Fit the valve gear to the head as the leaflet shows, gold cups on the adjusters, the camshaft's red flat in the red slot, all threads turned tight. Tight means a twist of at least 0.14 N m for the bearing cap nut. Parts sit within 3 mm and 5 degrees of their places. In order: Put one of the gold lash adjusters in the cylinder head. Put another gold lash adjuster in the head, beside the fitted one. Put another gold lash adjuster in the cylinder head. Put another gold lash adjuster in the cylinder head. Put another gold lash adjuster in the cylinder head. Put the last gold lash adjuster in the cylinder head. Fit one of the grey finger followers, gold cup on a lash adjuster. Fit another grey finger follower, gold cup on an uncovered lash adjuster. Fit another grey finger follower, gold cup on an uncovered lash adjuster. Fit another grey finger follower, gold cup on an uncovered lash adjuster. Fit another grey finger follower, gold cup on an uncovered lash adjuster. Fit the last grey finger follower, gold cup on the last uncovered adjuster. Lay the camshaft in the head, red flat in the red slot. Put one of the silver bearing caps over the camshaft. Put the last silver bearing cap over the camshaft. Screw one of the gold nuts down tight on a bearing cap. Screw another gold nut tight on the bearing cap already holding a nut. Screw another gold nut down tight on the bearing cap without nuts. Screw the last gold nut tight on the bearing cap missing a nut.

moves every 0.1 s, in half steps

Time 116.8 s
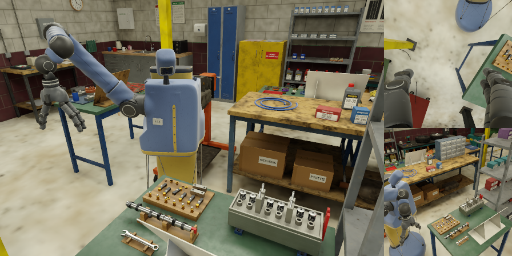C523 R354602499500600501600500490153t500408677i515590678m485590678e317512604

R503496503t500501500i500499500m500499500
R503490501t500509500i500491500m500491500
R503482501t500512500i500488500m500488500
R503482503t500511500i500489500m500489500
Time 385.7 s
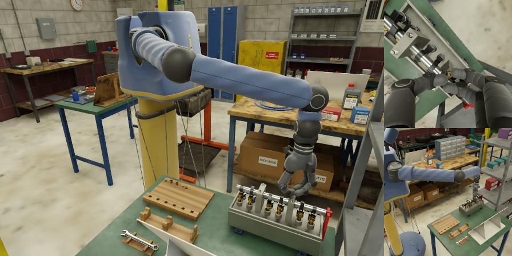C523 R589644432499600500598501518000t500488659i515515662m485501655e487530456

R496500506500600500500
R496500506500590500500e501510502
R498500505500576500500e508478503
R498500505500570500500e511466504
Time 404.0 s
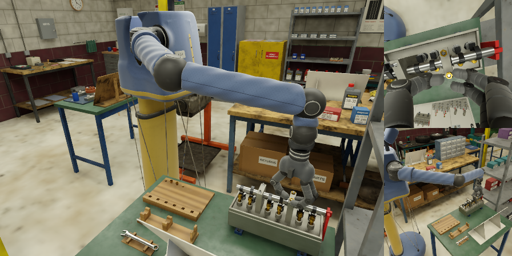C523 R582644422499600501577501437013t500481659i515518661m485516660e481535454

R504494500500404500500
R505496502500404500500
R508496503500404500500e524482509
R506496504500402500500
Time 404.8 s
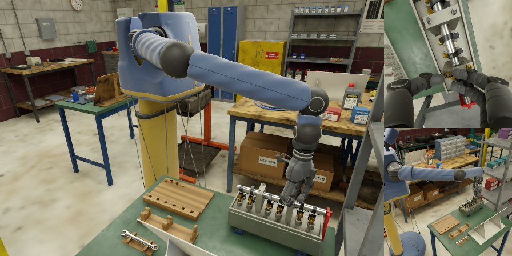C523 R584644422499600501570500572013t500481659i515518661m485516660e487525455

R504494509500396500500e520476506
R502498510500396500500e520472506
R501496511499394498500e514470507
R498496510499394498500
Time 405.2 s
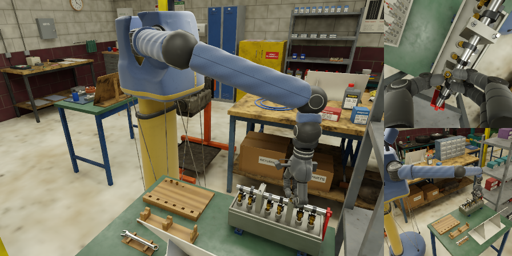C523 R585644424499600500498500600013t500481659i515518661m485516660e489517456

R495498509500394500500
R497496508500394500500
R497496508500394500500
R495494509500394500500e516468510
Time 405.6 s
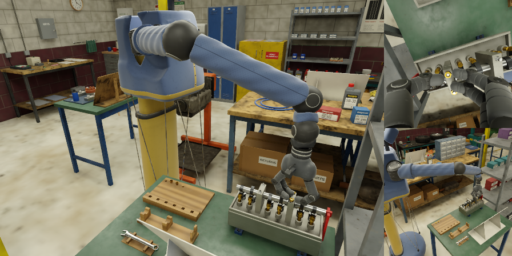C523 R584644425500600500427500568013t500481659i515518661m485516660e490510457

R493496508500394500500e518468511
R494494505500396500500e518472511
R493494503501396497500e518470511
R493498503502394499500t500504499i500497499m500498500
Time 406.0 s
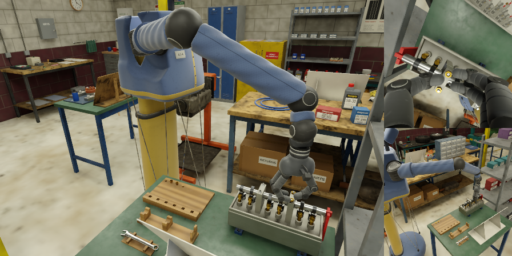C523 R583644426500600500400500495013t500481659i515518661m485516660e492501459

R494494501500392500500t500506499i500494499m500495500
R494496501499394498500t500506500
R496496502499426498500t500504500i500495500m500495500
Rt500498500i500500499m500495500
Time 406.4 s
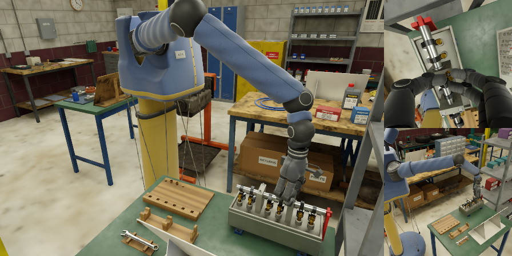C523 R582644425500600501428501431005t500486659i515514661m485512660e495494462

R499496503500496500500i500500499m500495500
Rt500502498i500497498m500499499
R499496503500504500500t500506497i500494498m500498498
R502496504500538500500t500510496i500492497m500497497
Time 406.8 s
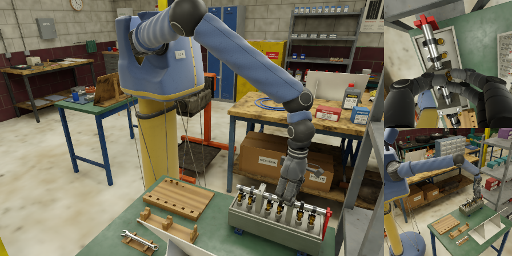C523 R582644425501600501429501430003t500486658i515514660m485508659e495494462

R505498506500582500500t500508496
R505498506500604500500t500507496m500498499
R504500505500608500500
R504500505500606500500t500508495i500490495m500499499e498546492
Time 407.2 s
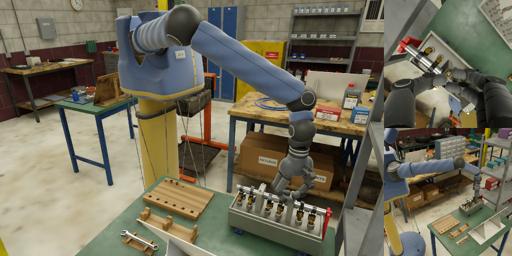C523 R583644425501600500400501492001t500487659i515515661m485505657e491502459

R503500503501606502500
R505498502501606502500
R503500501500606500500m500499500
R503500501500606500500
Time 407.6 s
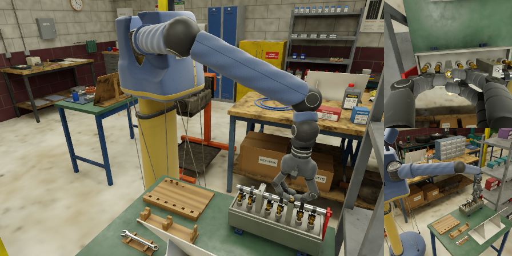C523 R585644425500600500425500566000t500487659i515515661m485505656e489510457

R500500500500606500500e504544498
R500500500500606500500
R500500500500606500500
R498500501501608502500
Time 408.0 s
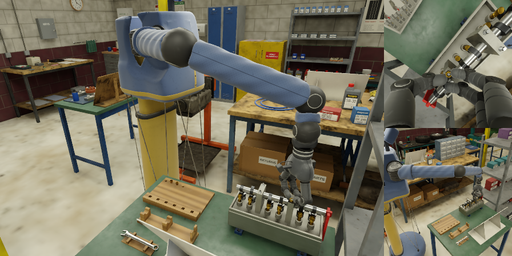C523 R585644423500600500495500600000t500487659i515514661m485504657e488518456

R496500500501606502500e510536502
R496500502500602500500
R495500503498602501500
R495500503498602501500
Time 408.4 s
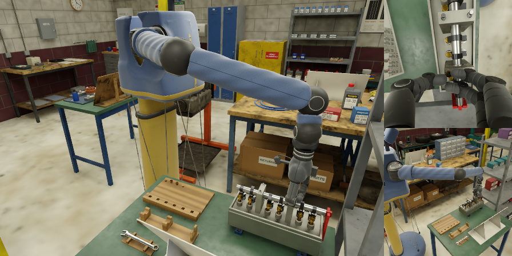C523 R584644422499600500567501574000t500487659i515514661m485504657e487524455

R493500503500600500500
R494500505500600500500e501530502
R494500505500600500500
R494500507500600500500
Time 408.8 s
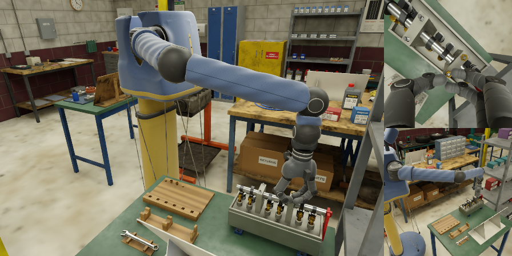C523 R583644421499600501600501508000t500487659i515515661m485504657e484529454

R494500507500598500500
R495500509500598500500
R495500509498596501500e499526503
R496500511498596501500t500506496i500492496e499520503
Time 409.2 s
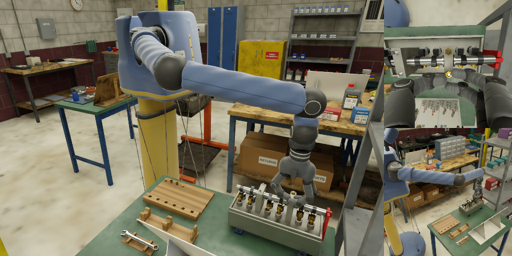C523 R582644422499600501579501439000t500487659i515515661m485504657e481535454

R496500511500596500500t500502499i500497499e501522502
R498500510500596500500t500499500i500501500m500501500e502526504
R497500508500572500500t500497500i500502500m500502500e502522504
R499500507500532500500t500496500i500504500m500504500
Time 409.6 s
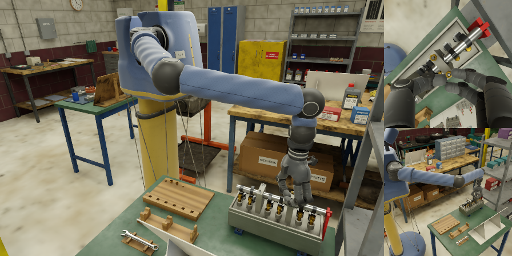C523 R581644423500600501525501403002t500486659i515516661m485505657e480539454

Rt500495500i500505500m500505500
R500496504500500500500i500503500m500507501
Ri500499499m500508502
R501496502500474500500m500507502e511488504
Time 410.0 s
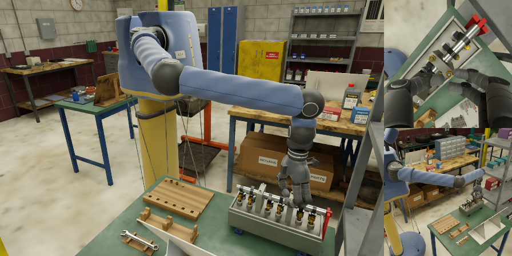C523 R581644423500600501522501402012t500482659i515519661m485511657e479539454

R502496499500436500500m500505502
R504494498500410500500m500503502
R504496498500404500500e520480506
R505494497500404500500
